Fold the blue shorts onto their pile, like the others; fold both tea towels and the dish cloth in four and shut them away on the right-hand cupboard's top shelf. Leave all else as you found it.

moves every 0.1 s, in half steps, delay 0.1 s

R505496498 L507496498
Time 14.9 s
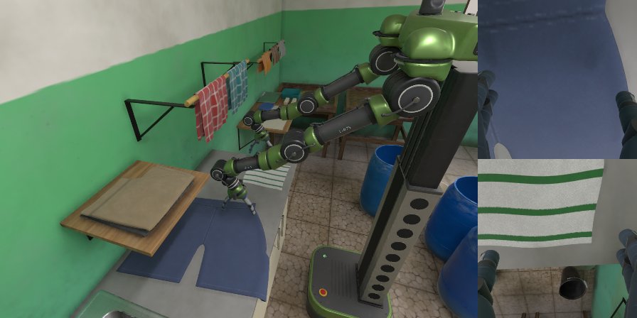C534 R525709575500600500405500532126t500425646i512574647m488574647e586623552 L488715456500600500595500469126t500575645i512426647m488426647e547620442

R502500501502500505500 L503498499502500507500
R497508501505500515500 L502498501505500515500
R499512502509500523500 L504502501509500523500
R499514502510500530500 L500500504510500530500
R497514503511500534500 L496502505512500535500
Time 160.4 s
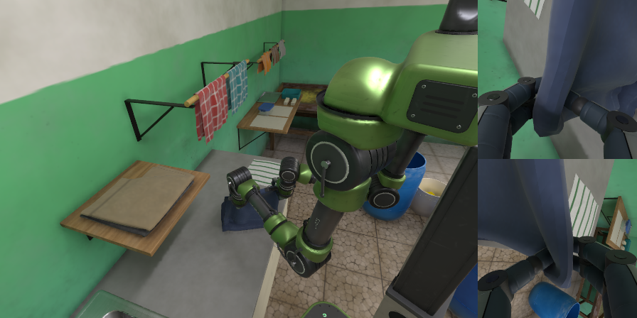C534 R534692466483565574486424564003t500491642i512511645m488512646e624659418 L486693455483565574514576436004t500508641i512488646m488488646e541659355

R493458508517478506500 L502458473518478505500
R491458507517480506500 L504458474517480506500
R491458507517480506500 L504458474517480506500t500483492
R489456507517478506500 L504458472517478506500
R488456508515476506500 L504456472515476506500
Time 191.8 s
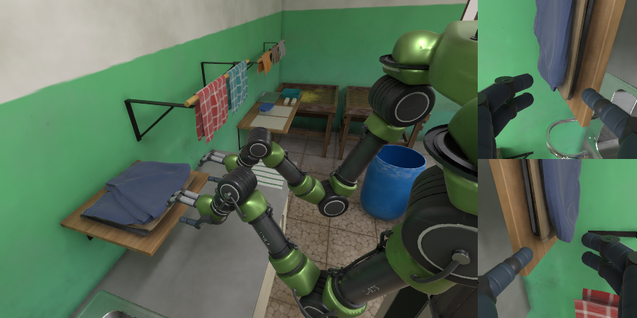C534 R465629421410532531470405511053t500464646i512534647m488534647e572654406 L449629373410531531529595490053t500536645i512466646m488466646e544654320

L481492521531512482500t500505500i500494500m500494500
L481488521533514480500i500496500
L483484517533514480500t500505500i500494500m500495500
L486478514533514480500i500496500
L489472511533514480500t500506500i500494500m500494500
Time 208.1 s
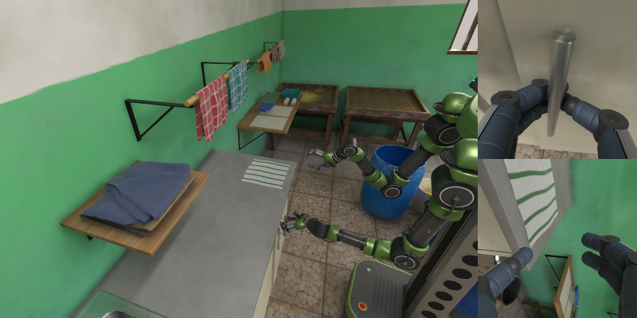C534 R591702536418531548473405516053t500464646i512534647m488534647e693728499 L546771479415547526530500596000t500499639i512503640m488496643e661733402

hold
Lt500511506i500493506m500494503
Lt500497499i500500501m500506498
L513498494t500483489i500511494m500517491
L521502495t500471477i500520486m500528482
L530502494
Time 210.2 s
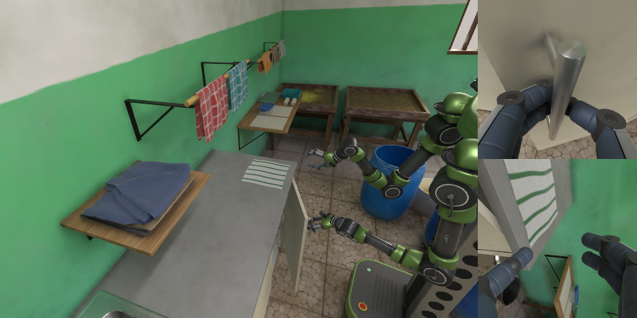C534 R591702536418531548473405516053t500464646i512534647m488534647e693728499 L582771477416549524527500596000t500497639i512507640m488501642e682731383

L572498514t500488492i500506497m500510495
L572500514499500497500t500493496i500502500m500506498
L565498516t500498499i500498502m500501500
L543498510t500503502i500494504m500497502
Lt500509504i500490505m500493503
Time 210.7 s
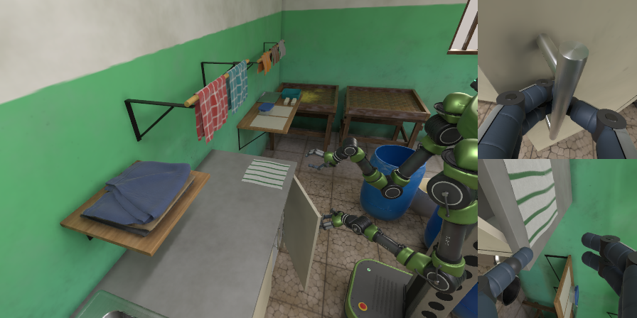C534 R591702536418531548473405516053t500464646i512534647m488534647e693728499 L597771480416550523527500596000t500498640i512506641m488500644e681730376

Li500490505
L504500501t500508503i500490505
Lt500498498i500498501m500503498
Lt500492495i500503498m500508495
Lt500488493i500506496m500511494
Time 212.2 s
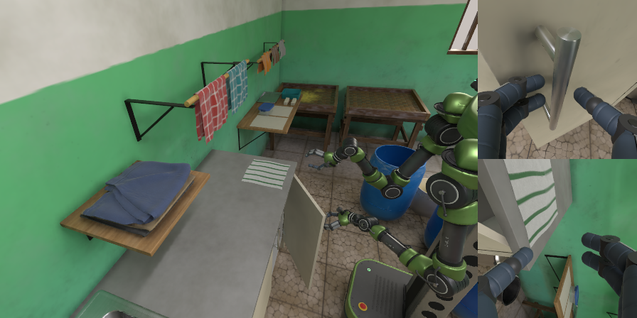C534 R591702536418531548473405516053t500464646i512534647m488534647e693728499 L604771481417550523527500596031t500527646i512478647m488480647e679729372

L511498498
L531496492500502500500t500498500i500502500
L546494485500506500500i500502499m500502499
L553492479501510503500t500495498i500505498m500506498
L543492465502510505500t500498500i500501500m500501500
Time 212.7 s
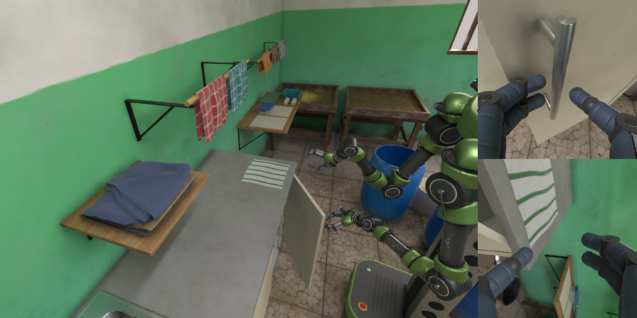C534 R591702536418531548473405516053t500464646i512534647m488534647e693728499 L609770479417550525529500596025t500522645i512480646m488480646e679728369

L522494446502512505500t500490497i500508498m500507498
L503496435500512504500t500501501i500500501m500500501
L492496441500510504500t500498502i500503501m500503501
L488496453t500497499i500503499m500503499
L484496462501506503500t500481492i500515494m500515494
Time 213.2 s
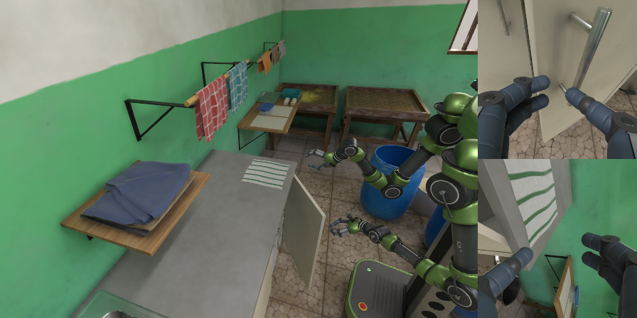C534 R591702536418531548473405516053t500464646i512534647m488534647e693728499 L612769468418547532537500593017t500518645i512484647m488484646e686723358

L484498462501506503500t500497499i500502499m500502499
L482496463501506503500t500494498i500505499m500505499
L473496460500508504500t500506504i500496503m500495503
L460496459502510505500t500496499i500503500m500503500
L444494462504514506500t500502502i500499501m500499501
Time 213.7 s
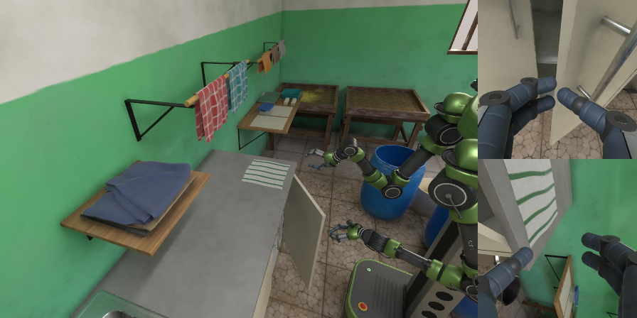C534 R591702536418531548473405516053t500464646i512534647m488534647e693728499 L608769459419546536541501591002t500509643i512490645m488490645e699720360

L425494472505518504500t500505503i500497502m500497502
L408494484503522503500t500507503
L399498500501530503500
L404498515501538503500
L418498531501542503500i500499500m500499500
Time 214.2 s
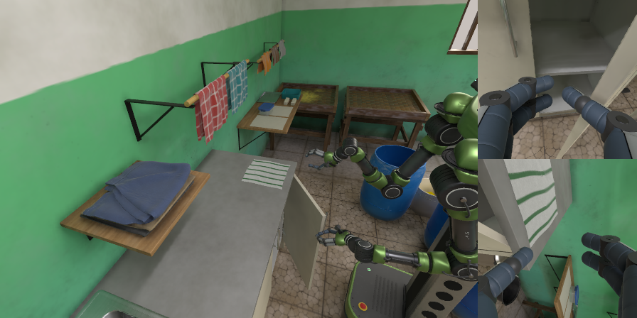C534 R591702536418531548473405516053t500464646i512534647m488534647e693728499 L590769456425543550555500583010t500514645i512487647m488488647e704725385

L440498535500540500500
L467498526
hold
hold
hold
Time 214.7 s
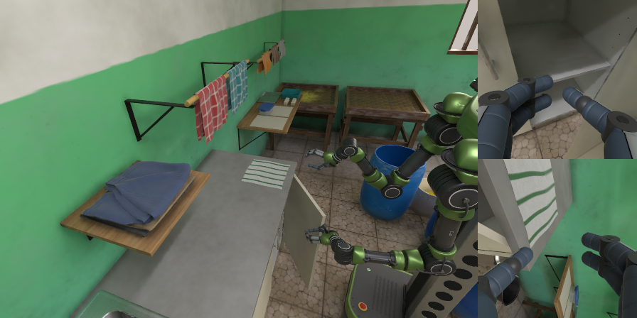C534 R591702536418531548473405516053t500464646i512534647m488534647e693728499 L580768462436542565571500570011t500515646i512487647m488487647e686732394

L502498501500500500500
hold
L502500507500506500500
L505500526500520500500
L514500542500534500500
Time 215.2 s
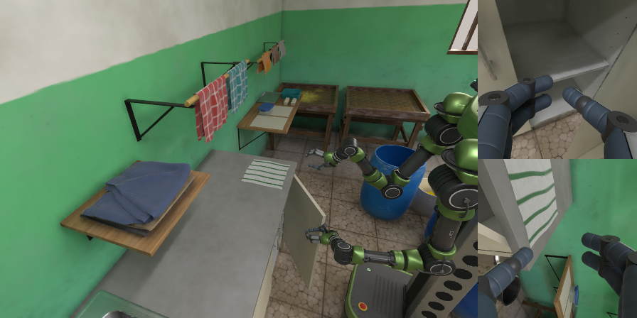C534 R591702536418531548473405516053t500464646i512534647m488534647e693728499 L580768462438542566573500568011t500515646i512487647m488487647e685732394

L535498548500542500500
L558498544500544500500
L586498539500544500500
L604498537500542500500
L612498536500536500500
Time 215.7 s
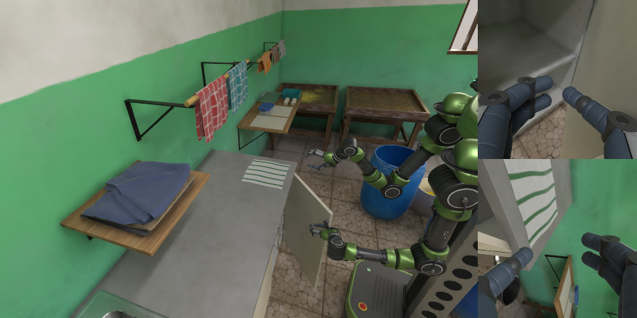C534 R591702536418531548473405516053t500464646i512534647m488534647e693728499 L591768472461542582590500543011t500514646i512487647m488487647e679733395

L611498536500530500500
L608500537500524500500
L603500539500520500500
L601500545500516500500
L597498548502514501500
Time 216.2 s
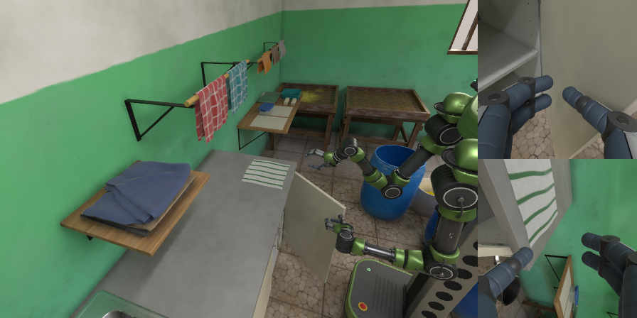C534 R591702536418531548473405516053t500464646i512534647m488534647e693728499 L615769481478543588597501524011t500515646i512487647m488487647e686731390

L595498553503514499500
L592498556503512499500
L590500562500512500500
L588500566500512500500
L584500571500512500500
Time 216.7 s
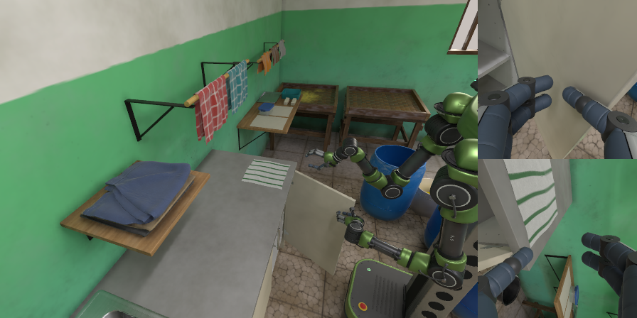C534 R591702536418531548473405516053t500464646i512534647m488534647e693728499 L635769493486542589599500515011t500514645i512487647m488487647e686730381

L581498574500512500500
L576498576500510500500
L573498579500508500500
L569500582500508500500
L565500582
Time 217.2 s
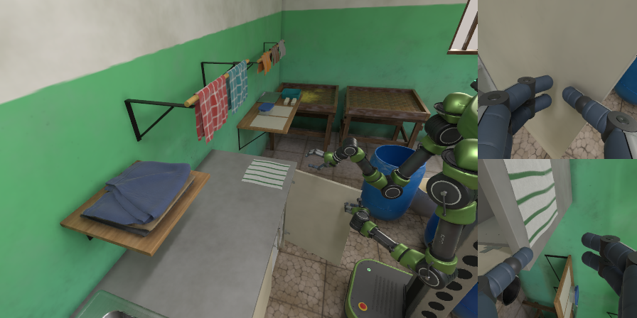C534 R591702536418531548473405516053t500464646i512534647m488534647e693728499 L652769510492543590600500508011t500514645i512487647m488487647e677731381

L556498579502506501500
L547498573503506499500
L539498566501508498500
L533498555
L524498543500504500500
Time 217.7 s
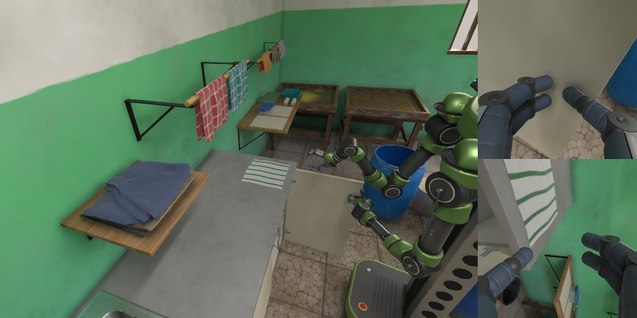C534 R591702536418531548473405516053t500464646i512534647m488534647e693728499 L663769527497542591600500503011t500514645i512487647m488487647e670733392

L516500530
hold
hold
L502498501
hold
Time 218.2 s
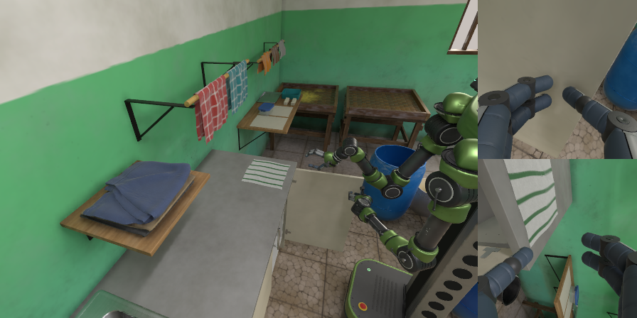C534 R591702536418531548473405516053t500464646i512534647m488534647e693728499 L666769532498542591600500502011t500514645i512487647m488487647e668733397

hold
L488488481500496500500t500501500i500499500m500499500
L474476462500490500500t500502500i500498500m500498500
L457464445500486500500
L448456440502482501500t500502500i500498500m500498500
L439450434502480501500
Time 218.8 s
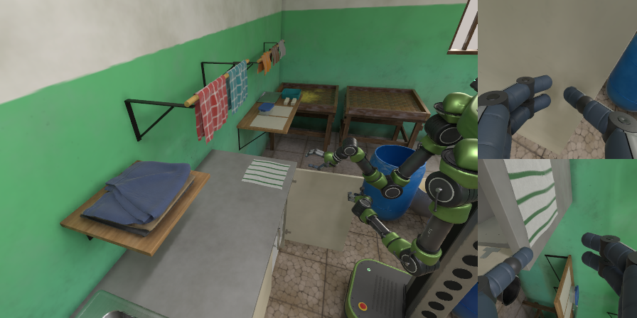C534 R591702536418531548473405516053t500464646i512534647m488534647e693728499 L662765527494542590600500507013t500516645i512485647m488486647e670733392

L436448437503478503500m500498500
R496500499496502505500 L447460459504486517500t500501500i500499500m500499500
R492500499490502509500 L463476484506496530500t500501500i500499500m500499500
R490500498487504512500 L475488503504504540500i500499500m500499500
R489500500486504514500 L479492509503508544500t500501500i500498500
